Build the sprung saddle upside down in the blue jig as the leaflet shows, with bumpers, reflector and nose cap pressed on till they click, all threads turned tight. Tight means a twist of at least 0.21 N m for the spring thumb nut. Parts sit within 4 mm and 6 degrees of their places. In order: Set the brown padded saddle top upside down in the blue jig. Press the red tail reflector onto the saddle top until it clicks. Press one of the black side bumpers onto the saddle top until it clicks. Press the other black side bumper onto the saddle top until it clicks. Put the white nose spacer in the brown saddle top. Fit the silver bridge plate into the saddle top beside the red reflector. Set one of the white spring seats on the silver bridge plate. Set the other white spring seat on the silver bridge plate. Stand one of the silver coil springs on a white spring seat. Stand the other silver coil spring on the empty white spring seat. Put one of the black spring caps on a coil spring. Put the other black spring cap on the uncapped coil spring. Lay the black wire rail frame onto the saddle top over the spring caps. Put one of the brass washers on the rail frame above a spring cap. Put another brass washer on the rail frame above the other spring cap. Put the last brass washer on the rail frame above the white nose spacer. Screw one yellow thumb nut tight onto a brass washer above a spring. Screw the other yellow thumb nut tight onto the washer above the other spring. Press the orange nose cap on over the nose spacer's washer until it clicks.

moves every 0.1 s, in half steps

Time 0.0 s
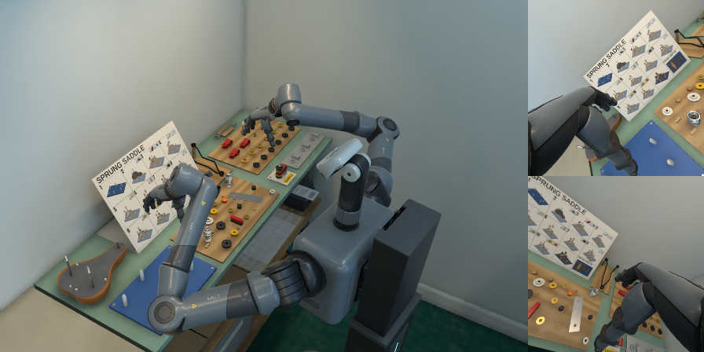C538 R502748621500600500423500564096t517487622i529606624m506607625r482607621e606735610 L435762535500600499577499436096t517513622i529394623m506393625r482393621e447764444

hold
R500496500 L500496500
R500488500e500488500 L500488500e500488500
R500478500e500476500 L500478500e500476500
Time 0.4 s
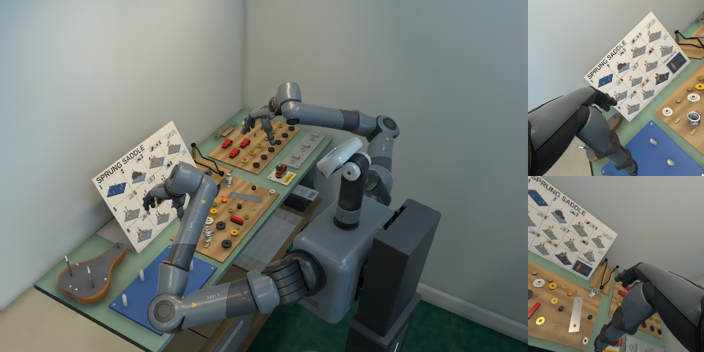C538 R502746621500600500423500564096t517487622i529606624m506607625r482607621e606734610 L435760536500600499577499436096t517513622i529394623m506393625r482393621e447763444

R502466499e502466499 L502466499e502466499
R502458499e500458500 L502458499e500458500
R500448500e497454500 L500448500e500454503
R500448500e496456501 L500448500e498454504
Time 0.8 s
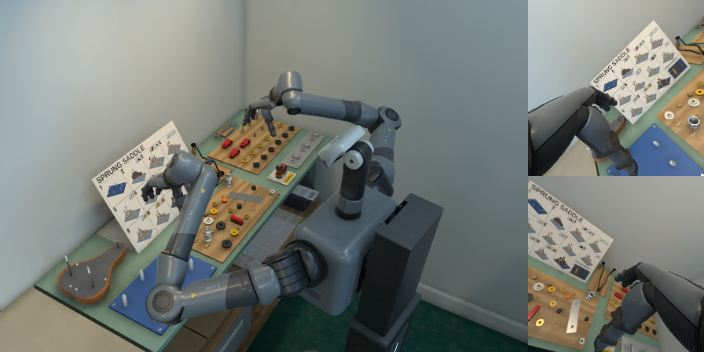C538 R502736621500600500423500564096t517487622i529606624m506607625r482607621e606725610 L435750536500600500577500436096t517513622i529394623m506393625r482393621e447754444

R500456500e498460501 L500454500e498458501
R500460500e500460500 L499460498e500460500
R500458500e500460500 L500460500e500460500
R500460500e500460500 L500462500e500460500
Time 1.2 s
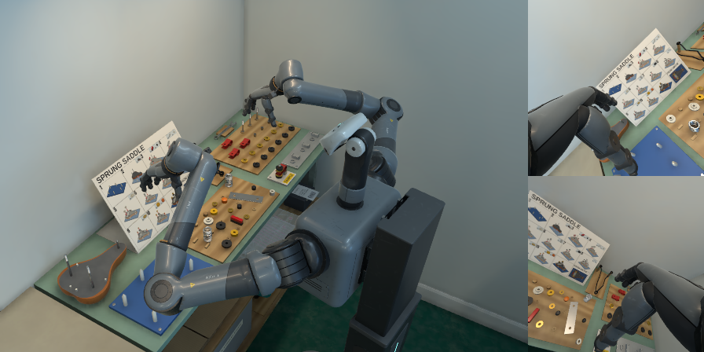C538 R502727621500600500423500564096t517487622i529606624m506607625r482607621e606716610 L435741536500600499577499436096t517513622i529394623m506393625r482393621e447745445

R499460498e500460500 L500460500e500460500
R500462500e500460500 L500462500e502460499
R502456499e500458500 L500456500e500458500
R502458499e502458499 L502458499e500458500
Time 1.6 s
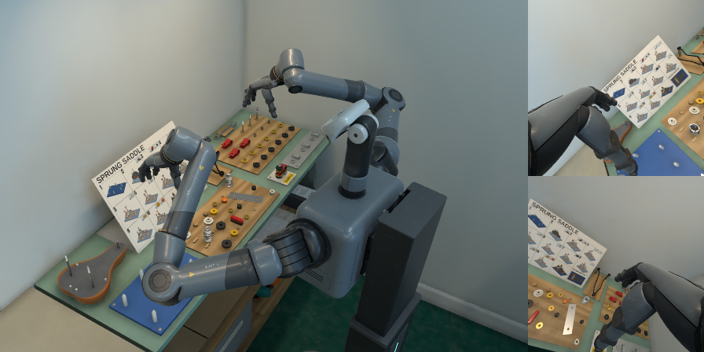C538 R502718621500600500423500564096t517487622i529606624m506607625r482607621e606707610 L435732536500600500577499436096t517513622i529394623m506393625r482393621e447736445

R500460500e500460500 L502460499e500460500
R500462500e500460500 L500462500e502460499
R500458500e500458500 L500458500e500458500
R500460500e500460500 L500460500e500460500
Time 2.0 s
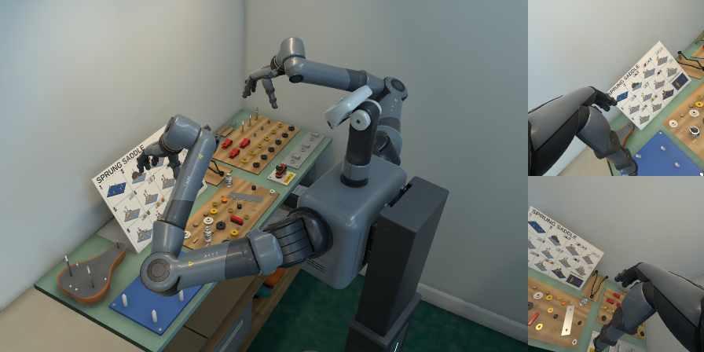C538 R502709621500600500423500564096t517487622i529606623m506607625r482607621e606698610 L435723536500600499577499436096t517513622i529394623m506393625r482393621e447727445

R500460500e500460500 L500460500e500460500
R500458500e500460500 L500460500e500460500
R500462500e500460500 L500462500e502462499
R500472500e504460499 L500470500e504464495
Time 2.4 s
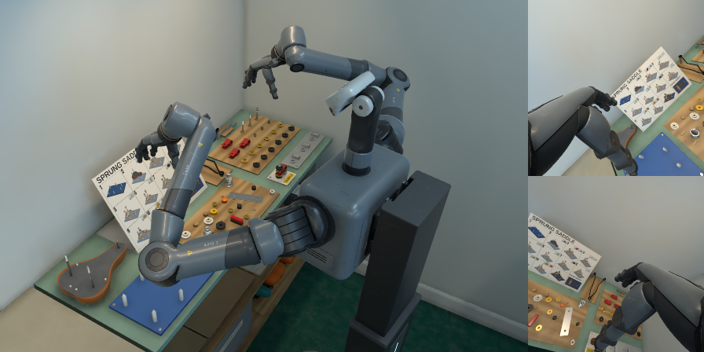C538 R502701621500600500423500564096t517487622i529606623m506607625r482607621e606689610 L435715536500600500577499436096t517513622i529394623m506393625r482393621e447718445

R500482497e504472499 L500482500e502476496
R502492499
hold
hold
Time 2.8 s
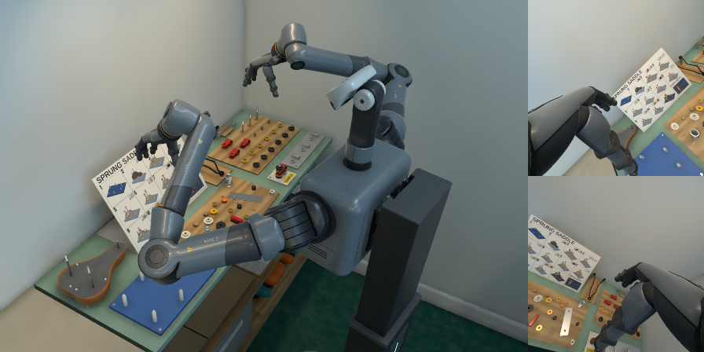C538 R502699621500600500423500564096t517487622i529606623m506607625r482607621e606686610 L435714536500600499577499436096t517513622i529394623m506393625r482393621e447716444

hold
hold
B499500500
B492500500
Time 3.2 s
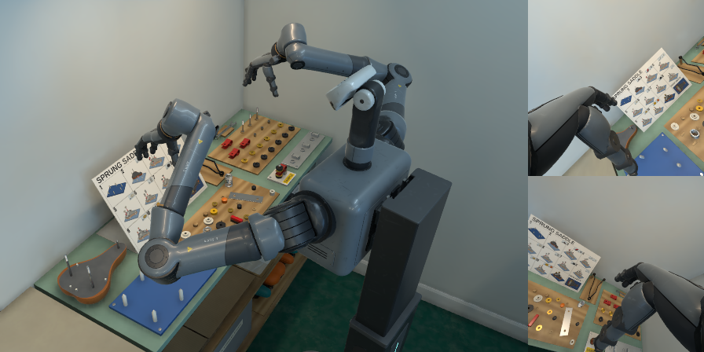C538 R502699621500600500423500564096t517487622i529606623m506607625r482607621e606686610 L435714535500600499577499436096t517513622i529394623m506393625r482393621e447715444

L502498499 B480500500
B467500500
B455500500
B446500500
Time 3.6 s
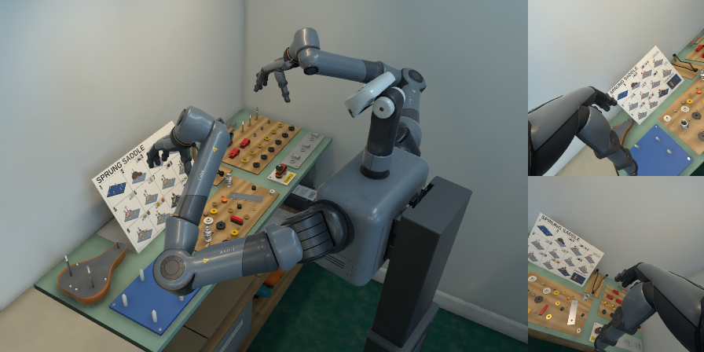C538 R514700611500600500423500564096t517487622i529606623m506607625r482607621e617686601 L447714526501600499577499436096t517513622i529394623m506393625r482393621e457715436

B441500500
B438500500
B438500500
B442500500
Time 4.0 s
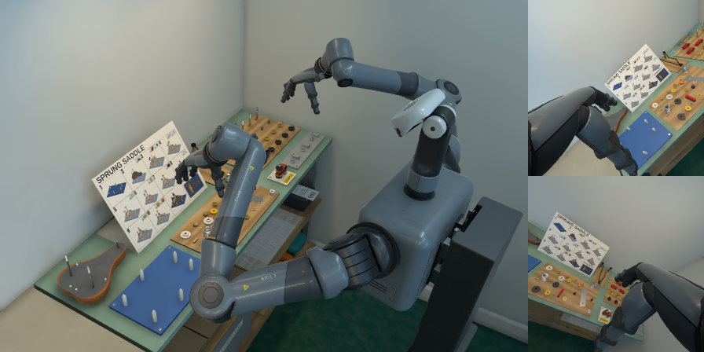C538 R536699593500600500423500564096t517487622i529606623m506607625r482607621e637686584 L468713508500600500577499436096t517513622i529394623m506393625r482393621e478715419

R500500500 B450500500
B458500500
B470500500
B483500500
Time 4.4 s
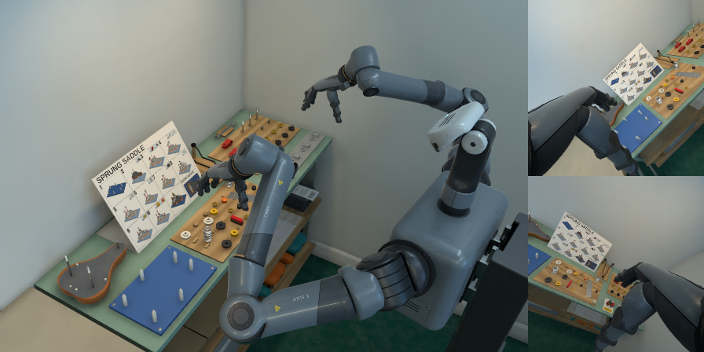C538 R549699582499600500423499564096t517487622i529606623m506607625r482607621e652686573 L482713497500600500577500436096t517513622i529394623m506393625r482393621e492715407

B495500498
B500500492
B501500482
B501500471
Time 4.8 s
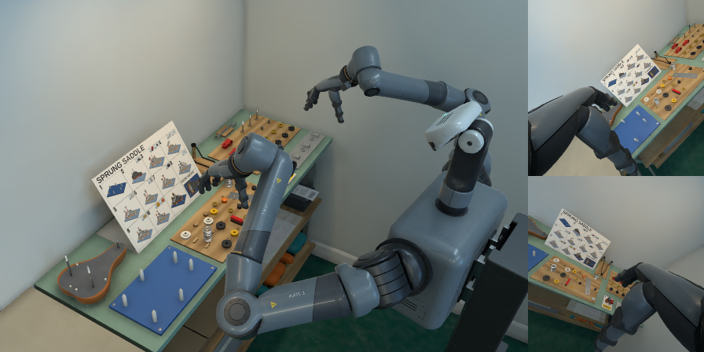C538 R552700585500600500425500566096t517487622i529606623m506607625r482607621e655686571 L482714502501600499575499433096t517513622i529394623m506393625r482393621e493715409

R509496498 L507496499 B500500462
B500500454
B500500446
R500500503 L500500503 B500500439
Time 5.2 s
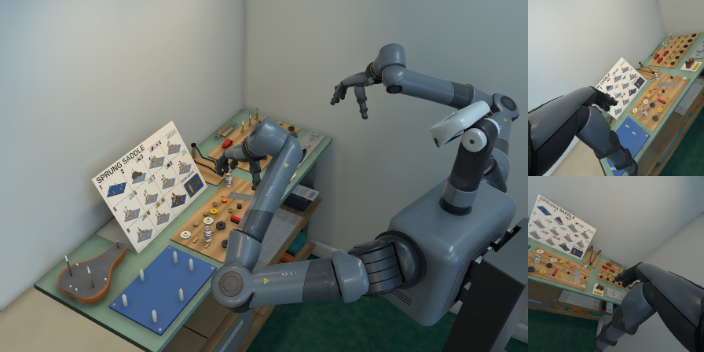C538 R574699592500600500435500576096t517487622i529606623m506607625r482607621e672686564 L492713521500600500564499423096t517513622i529394623m506393625r482393621e489715426

B500500433
R503500500 B500500428
L503498500 B500500424
B500500421
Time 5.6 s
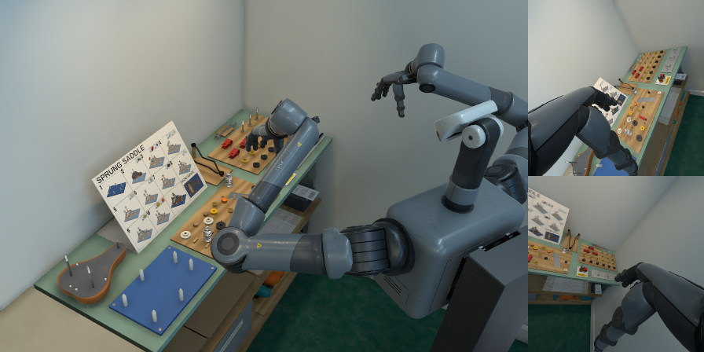C538 R608699598500600500454500589096t517487622i529606623m506607625r482607621e696686549 L512713546500600499546499411096t517513622i529394623m506393625r482393621e487715453

B500500419
L500500500 B500500419
B500500420
B500500422
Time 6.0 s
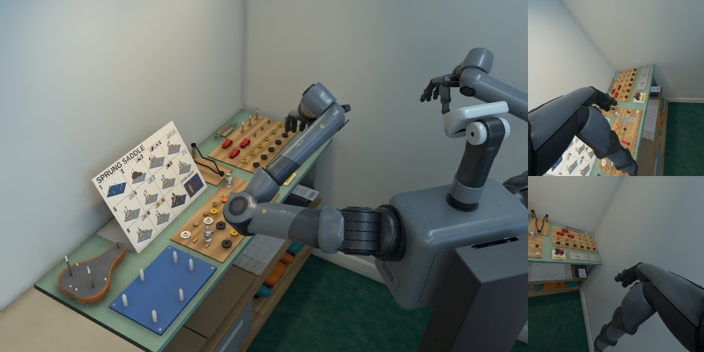C538 R644699595500600500477500597096t517487622i529606623m506607625r482607621e718686526 L539713568500600499523499403096t517513622i529394623m506393625r482393621e493715484

B500500424
B500500429
B500500435
L498500498 B500500442
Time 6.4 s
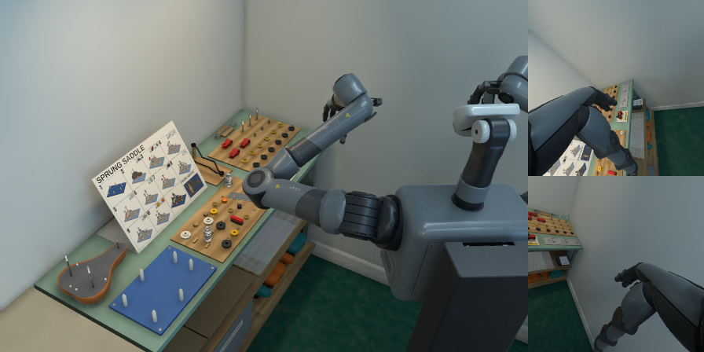C538 R675699586500600500497500600096t517487622i529606623m506607625r482607621e733686502 L566713581500600499502499400096t517513622i529394623m506393625r482393621e504715510

B500500449
B500500456
B500500465
R498500500 L498500500 B500500475
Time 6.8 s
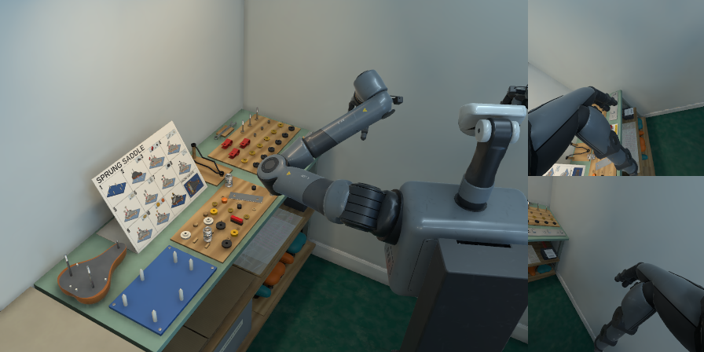C538 R692699577500600500510500599096t517487622i529606623m506607625r482607621e740686485 L584713586500600499489499401096t517513622i529394623m506393625r482393621e513715524

L496500500 B500500485
R494498502 L494500500
B505500504
B513500514
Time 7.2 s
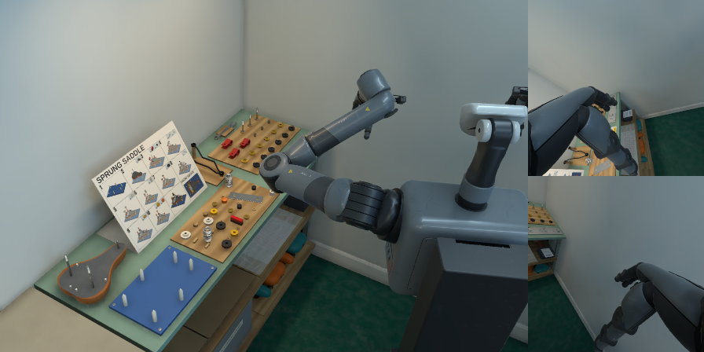C538 R693699577500600501511499599096t517487622i529606623m506607625r482607621e741686483 L585713587500600500488500401096t517513622i529394623m506393625r482393621e515715527

B522501523
R499506510 L498504508 B531501531
B539501537
L496504508 B546502543
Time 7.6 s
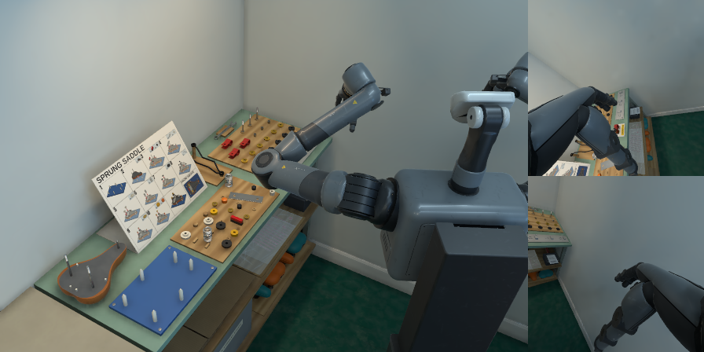C538 R681699599500600501501499600096t517487622i529606623m506607625r482607621e738686507 L572713598500600500498500400096t517513622i529394623m506393625r482393621e509715531

R496500504 B553503551
B557503554
B562503557
B565504560
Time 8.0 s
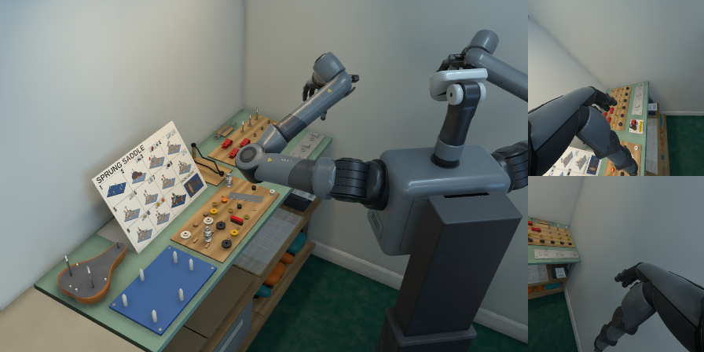C538 R654699634500600500484500599096t517487622i529606623m506607625r482607621e727686551 L547713615500600500515500401096t517513622i529394623m506393625r482393621e498715537

L498502502 B566504562
B566504561
B565504560
B561504558
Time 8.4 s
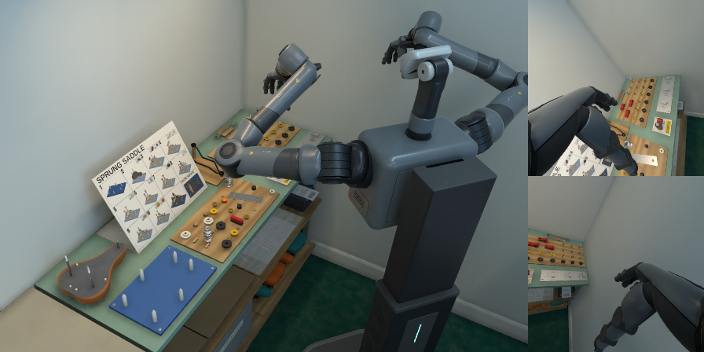C538 R618699668500600500465500594096t517487622i529606623m506607625r482607621e705686600 L517714628500600499534499406096t517513622i529394623m506393625r482393621e483715542

B558503553
B554503548
B547502543
B540502537
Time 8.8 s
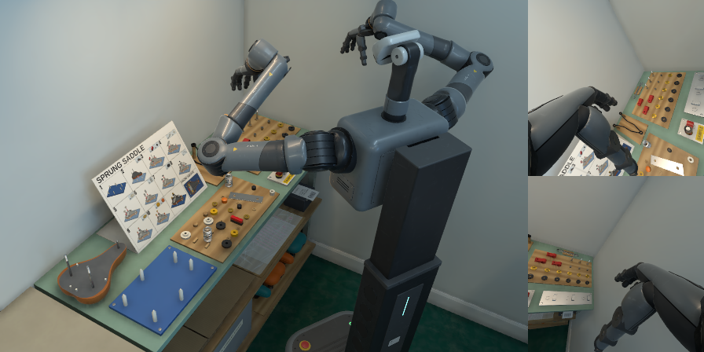C538 R586700689500600500452500588096t517487622i529606623m506607625r482607621e681686636 L492714635500600499547499412096t517513622i529394623m506393625r482393621e471715544

R504496493 B532501530
B524501523
R506496494 L505496496 B515501513
R508498496
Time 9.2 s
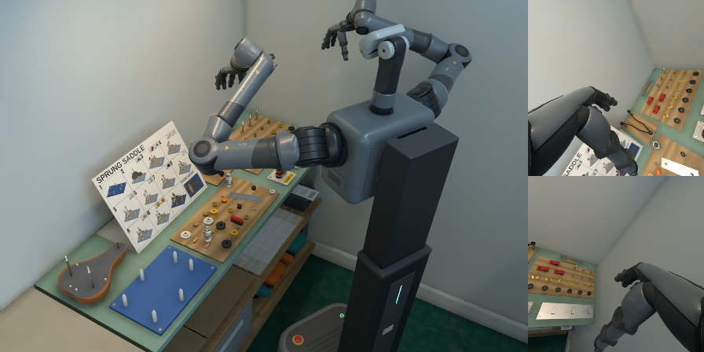C538 R572699696500600500447500585096t517487622i529606623m506607625r482607621e668686651 L481714636500600499552499415096t517513622i529394623m506393625r482393621e465715545

hold
L508496496
hold
hold
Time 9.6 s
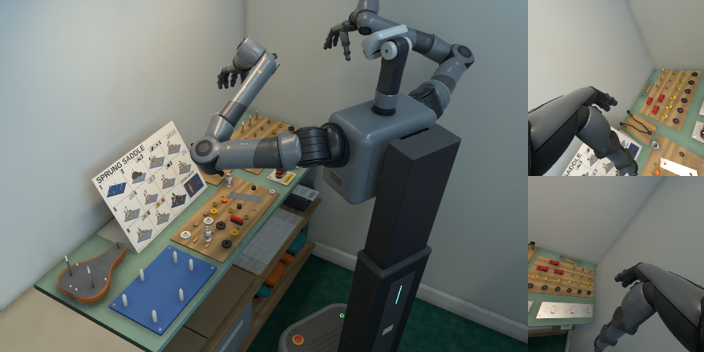C538 R574699695499600500447499585096t517487622i529606623m506607625r482607621e669686651 L483713636500600500552500415096t517513622i529394623m506393625r482393621e465715545

R496500502
hold
hold
hold
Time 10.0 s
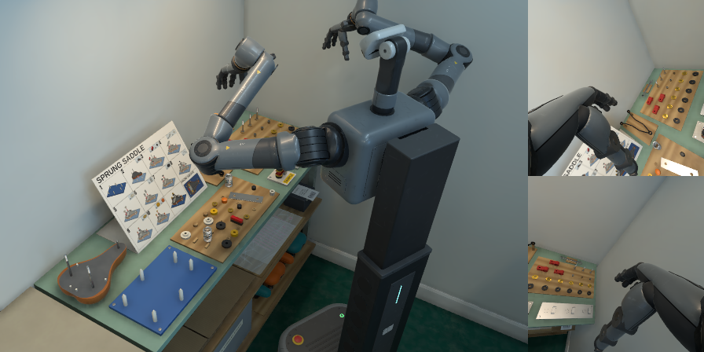C538 R573699695500600500447500585096t517487622i529606623m506607625r482607621e669686651 L482713636500600499552499415096t517513622i529394623m506393625r482393621e465715545

hold
B500500500 E502500
E518501
E546503
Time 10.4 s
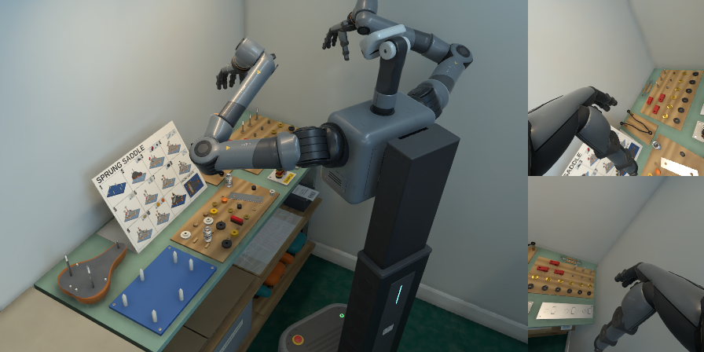C538 R573699695500600500447500585096t517487622i529606623m506607625r482607621e669686651 L482713636500600499552499415096t517513622i529394623m506393625r482393621e465715545

E581505
E609507
E625508
E623508
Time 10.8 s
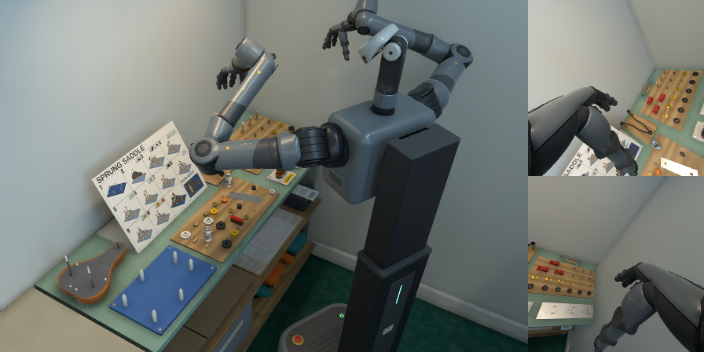C538 R573699695500600500447500585096t517487622i529606623m506607625r482607621e669686651 L482713635500600499552499415096t517513622i529394623m506393625r482393621e465715545

E606507
E574505
hold
hold
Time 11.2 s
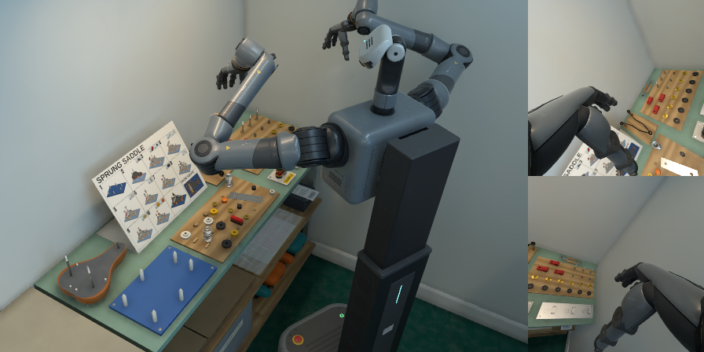C538 R573699695500600500447500585096t517487622i529606623m506607625r482607621e669686651 L482713636500600499552499415096t517513622i529394623m506393625r482393621e465715545

hold
hold
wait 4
Lr501508501
Lr503537497
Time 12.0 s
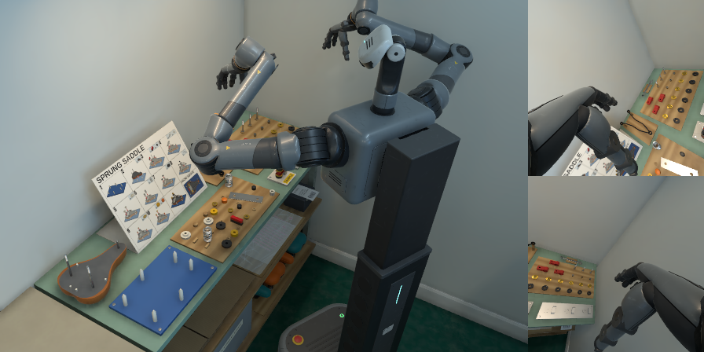C538 R573699695500600500447500585096t517487622i529606623m506607625r482607621e669686651 L482713636500600499552499415096t517513622i529394623m506393625r482397622e465715545

Lr505563472
Lr504556453
Lr502530451
hold
